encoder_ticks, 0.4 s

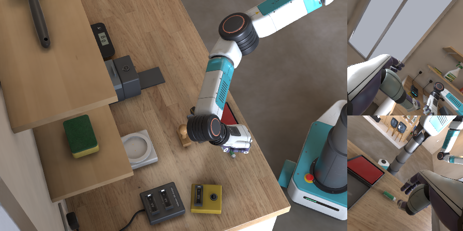R joints 56 47 -55 63 97 -108 -122, 471 -343 73, 0 0 -100, -71 70 0, 24, tips 15 28 122, 24 67 123, 6 67 123, -8 31 78, -19 32 71. L joints 21 25 -12 114 -105 48 -131, 516 44 300, -1 -99 -16, -100 2 -9, 93, tips 15 10 122, 21 -103 119, 4 -105 123, -13 -106 119, -28 -102 98. Torso joints 538. Camera 1234 -144 1435, -49 -25 -84, -42 91 -3
2688,2584,1418,2764,3154,824,657,24,15,28,122,24,67,123,6,67,123,-8,31,78,-19,32,71,2288,2334,1917,3347,849,2599,554,93,15,10,122,21,-103,119,4,-105,123,-13,-106,119,-28,-102,98,538

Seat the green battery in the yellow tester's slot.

2691,2582,1417,2758,3151,824,653,23,15,28,122,24,66,123,6,67,123,-9,31,77,-17,32,71,2290,2334,1916,3345,850,2599,553,93,15,10,122,21,-103,119,4,-105,123,-13,-106,119,-28,-102,98,538
